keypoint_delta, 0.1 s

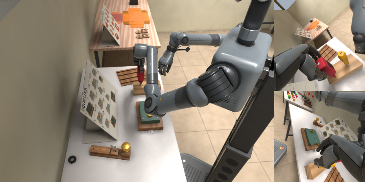R 179 801 1024, -1 100 0, -68 -1 -74, 24, tips 17 26 124, 25 67 125, 6 67 125, -13 40 67. L 18 790 1058, 1 100 0, 11 0 -99, 56, tips 16 -10 124, 27 -83 125, 6 -83 125, -13 -40 67. Base. Camera 1005, 0 69 73, 100 1 0

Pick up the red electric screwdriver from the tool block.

R500500500503500503497500496t500499500i500500500r500500500 L500511500500500496499500505t500500500i500500500m500500500r500501501 B500500500
